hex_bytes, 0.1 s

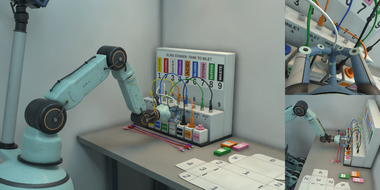R 181 472 1806, 77 4 64, 64 2 -77, 1, tips 0 -13 134, 3 3 134, -8 5 132. Base. Camera 610, 0 21 98, 100 0 0

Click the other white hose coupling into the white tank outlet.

7F27FF7FB7FF7A8803FFF8007F280781380680D7F380D80D800800800
